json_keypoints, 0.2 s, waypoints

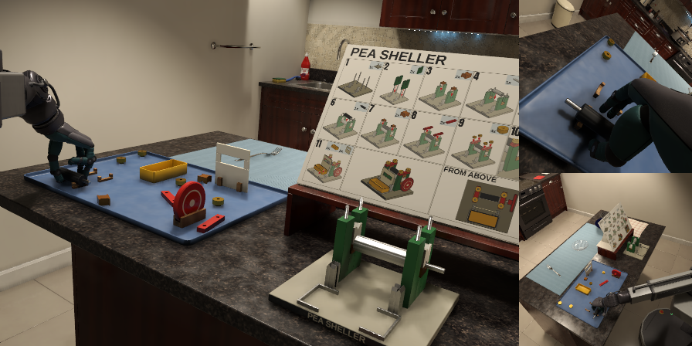R 505 508 28, -1 1 -100, 97 22 -1, 44, tips 15 18 122, 24 77 123, 6 77 123, -9 32 78, -18 32 70. Base. Camera 88 -548 381, 67 69 -29, 73 -68 7
{"arm": {"points": [506.6, 506.4, 147.9, 474.3, 500.6, 28.2, 536.4, 514.8, 27.7], "thumb": [15.1, 18.3, 122.0], "index": [23.5, 77.0, 123.1], "middle": [6.1, 77.1, 122.6], "ring": [-8.9, 31.5, 78.0], "little": [-18.5, 32.0, 70.4]}, "base": [0.0, 0.0, 0.000]}

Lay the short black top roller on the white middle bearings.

{"arm": {"points": [506.6, 506.5, 147.2, 474.5, 500.8, 27.5, 536.2, 514.9, 27.0], "thumb": [15.1, 19.2, 122.0], "index": [23.5, 76.1, 123.1], "middle": [6.1, 77.2, 122.6], "ring": [-8.5, 31.5, 76.7], "little": [-18.3, 32.3, 71.2]}, "base": [0.0, 0.2, 0.001]}
